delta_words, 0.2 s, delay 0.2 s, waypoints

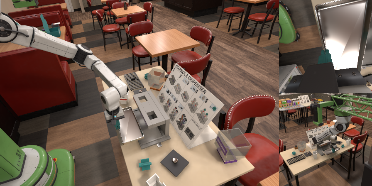R -190 724 598, 0 100 0, 95 0 33, 3. Base. Camera 1549, -6 63 77, 100 9 0

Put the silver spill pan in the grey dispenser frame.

R right 50 down 10 away 10 cw 1 close 2 B500500500
